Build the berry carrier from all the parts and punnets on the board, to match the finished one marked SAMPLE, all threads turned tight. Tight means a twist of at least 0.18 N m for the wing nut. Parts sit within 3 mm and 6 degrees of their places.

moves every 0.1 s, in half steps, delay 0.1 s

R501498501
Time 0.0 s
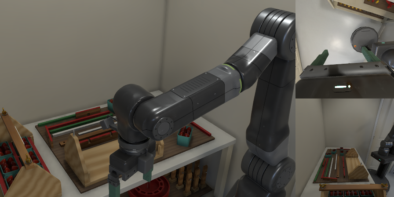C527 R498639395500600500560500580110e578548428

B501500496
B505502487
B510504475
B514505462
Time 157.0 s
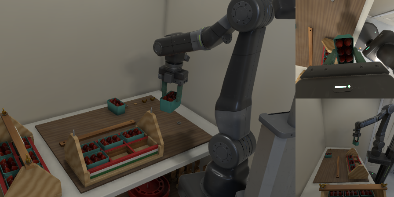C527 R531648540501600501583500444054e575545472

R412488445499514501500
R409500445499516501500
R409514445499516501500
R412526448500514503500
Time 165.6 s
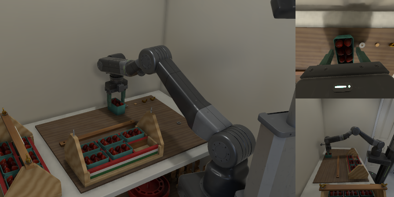C527 R472699618500600500577500564072e515608542

R501498499
hold
hold
hold
R501498499500500500495
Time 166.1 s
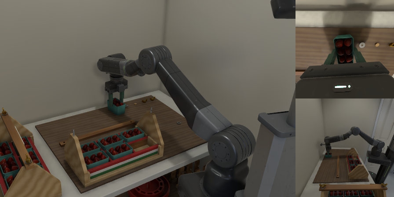C527 R472699618500600500577500564055e515608542

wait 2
R503474497
R505450493500496500500
R511438476500486500500
R519440456500476500500
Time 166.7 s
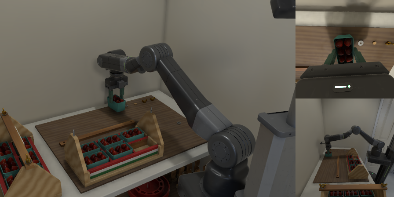C527 R472692617500600500575500566054e516605541

R526436436500470500500
R529434422500466500500
R531436415500464500500
R533440414500464500500
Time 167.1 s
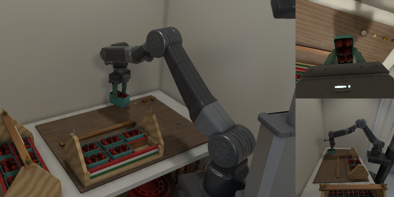C527 R478679603500600501557500582054e521586531

R534442415499464499500
R533444414499464499500
R533446411499466501500
R533446411499466501500
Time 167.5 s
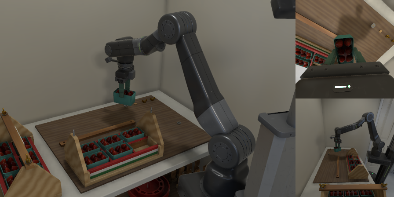C527 R485667584500600501533499595054e530569516

R534448412499464499500
R536450411499464499500
R534450410500464500500
R534452407500464500500
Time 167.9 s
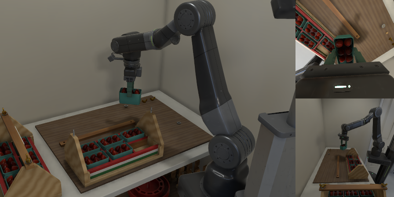C527 R492656564499600500506500600054e541557500

R534456407499464499500
R534458407499464499500
R534462407500464500500
R536468405500464500500
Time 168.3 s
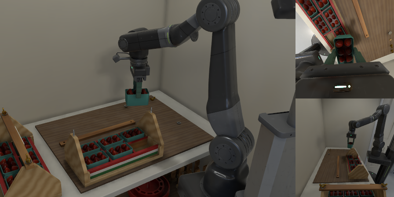C527 R499647544500600501478499598054e555548485

R533484411499468499500
R528504426497472500500
R515532457499474501500
R505554485500478500500
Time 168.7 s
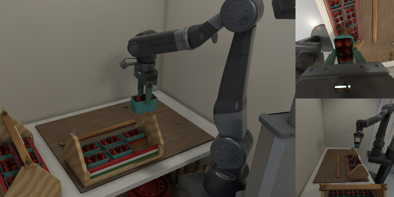C527 R506645526499600500455499589054e569545473

R500578497499482499500
R500596500500486500500
R500600500501492501500
R500596500
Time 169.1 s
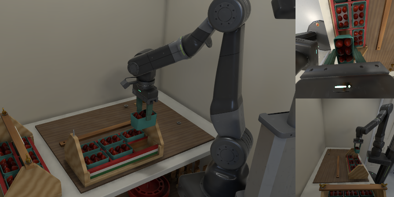C527 R506664525500600500444500583054e561546477

R501576499500500500500
R503552500
R503524500
R501506499
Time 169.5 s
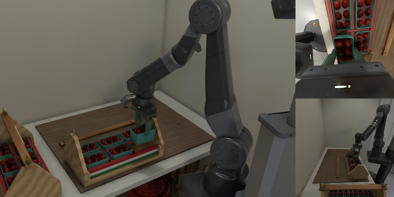C527 R506680525500600500444500583054e549550483

R501498499
hold
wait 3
R501500501
hold
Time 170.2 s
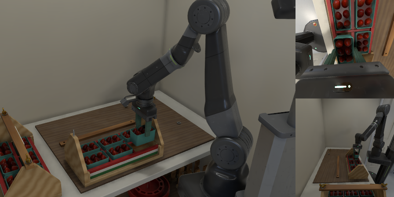C527 R506680525500600500444500583054e548550484

hold
hold
R501518499
R503540500
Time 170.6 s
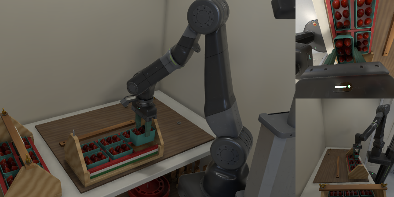C527 R506681526499600500444500583054e548550484

R501550501
R500548500
R501538499
R501526499500500500510
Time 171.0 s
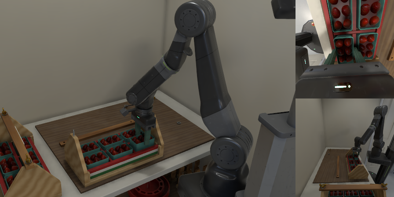C527 R506692526500600500444500583054e540554489

R503514500500500500509
hold
hold
hold
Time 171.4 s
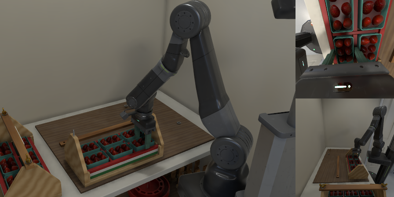C527 R506694526500600500444500583064e536556490

R501498499
hold
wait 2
R501478501
R497460508
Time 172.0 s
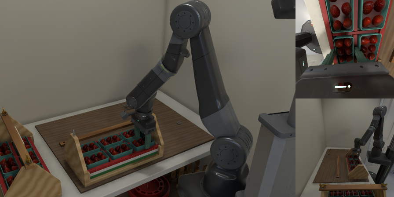C527 R506694526500600500444500583063e537556490

R486464532
R473478557500500500474
R461488579
R453494591
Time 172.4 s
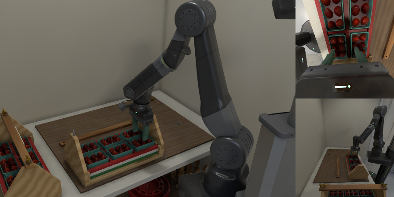C527 R502687532500600500444500583063e539555491

R450500597
R450504597
R451510598
R451516595
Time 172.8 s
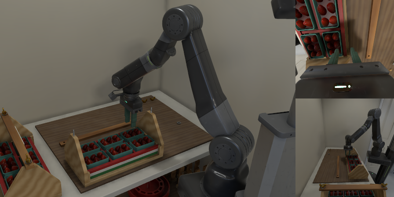C527 R491687553500600500444500583037e531562503

R453528591
R459538583
R472542558
R486538529
